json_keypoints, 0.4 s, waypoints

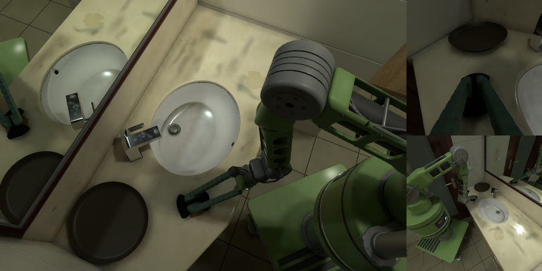R 314 502 835, 4 80 -59, 100 -5 0, 9. Camera 142 559 1824, 36 -17 -92, -37 -93 3
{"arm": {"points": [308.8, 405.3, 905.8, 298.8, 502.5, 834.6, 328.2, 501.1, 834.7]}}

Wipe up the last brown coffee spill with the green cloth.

{"arm": {"points": [301.1, 388.6, 904.8, 291.9, 485.3, 833.2, 317.5, 484.3, 833.2]}}
